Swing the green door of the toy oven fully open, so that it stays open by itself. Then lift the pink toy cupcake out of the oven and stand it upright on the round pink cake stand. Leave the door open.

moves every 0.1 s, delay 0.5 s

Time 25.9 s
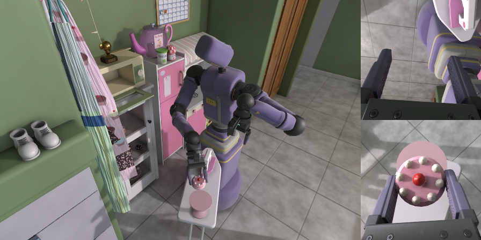C537 R519684379514567427402500481055e497653468 L560654415500600500425500566068e611628410

R500500502
R500499502
hold
hold
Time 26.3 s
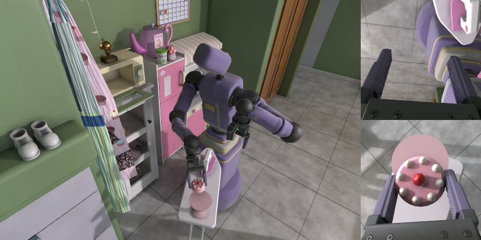C537 R519689379514567427402500481055e496662468 L560659415500600500425500566068e610636409

R503505492
R505511483
R506512482
R505510485
R503509493
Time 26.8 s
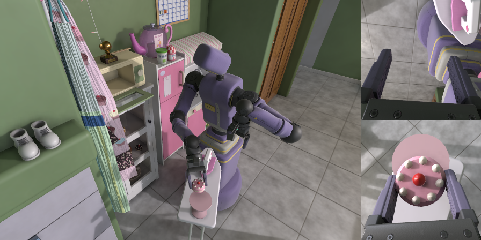C537 R519689379514567427402500481055e496663468 L560659415500600500425500566068e610636409

R501509500
hold
R500500503
hold
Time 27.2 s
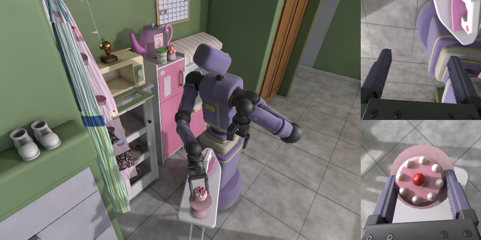C537 R521693372514567427402500481055e503660463 L561660415500600500425500566068e610636409

hold
R500500503500500500514
hold
hold
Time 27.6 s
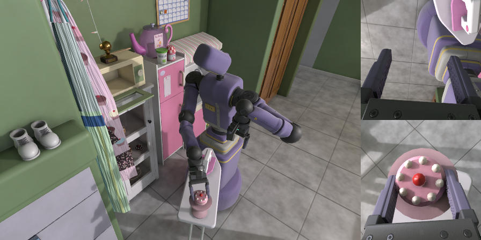C537 R522696370514567427402500481055e508658461 L560659415500600500425500566068e610636409

hold
hold
hold
R500498504
R500497503
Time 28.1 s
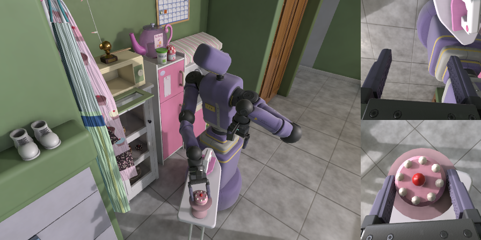C537 R522697370514567427402500481067e508658461 L560660415500600500425500566068e610636409

R500496504
R499489510
R498481516
R497475519
R497470518
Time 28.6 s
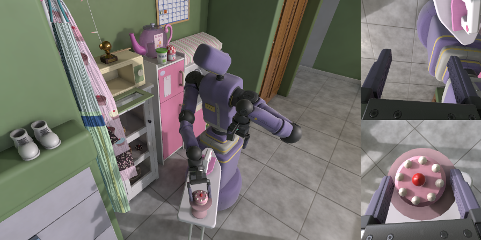C537 R521696370514567427402500481068e508658461 L560660415500600500425500566068e610636409

R497464518
R498461518
R498466516
R498475512
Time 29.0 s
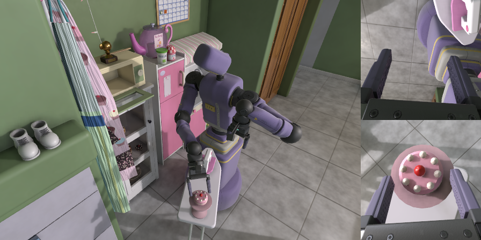C537 R521691374514567427402500481068e503661463 L560660415500600500425500566068e610636409

R499486506500500500500
hold
hold
hold
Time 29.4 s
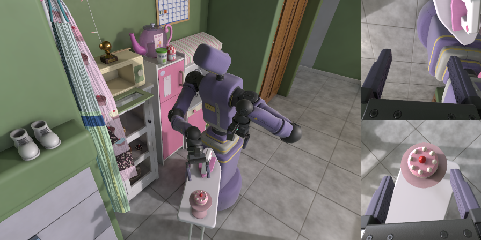C537 R520676382514567427402500481068e494660467 L560660415500600500425500566068e610636409

hold
R500499502
R499499502
R498499502
R499499502
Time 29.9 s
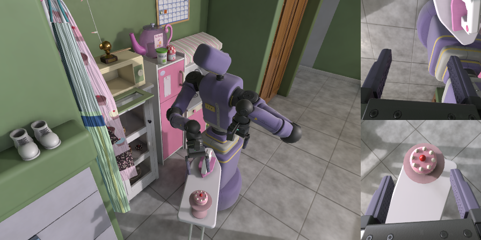C537 R519671383514567427402500481068e492658467 L560660415500600500425500566068e610636409

hold
hold
hold
hold
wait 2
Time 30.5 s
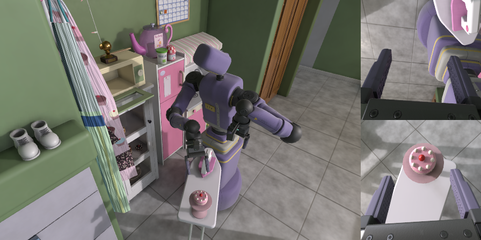C537 R519671384514567427402500481068e492658467 L560660415500600500425500566068e610636409

hold
hold
hold
hold
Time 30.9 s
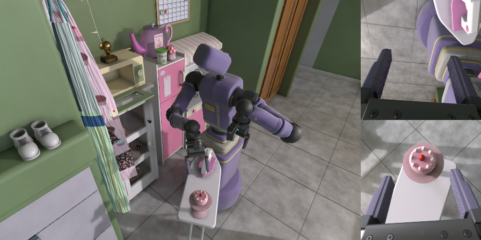C537 R519671384514567427402500481068e492658467 L560660415500600500425500566068e610636409

hold
hold
hold
hold
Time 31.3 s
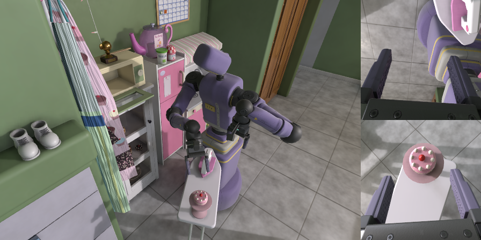C537 R519671384514567427402500481068e492658467 L560660415500600500425500566068e610636409

done
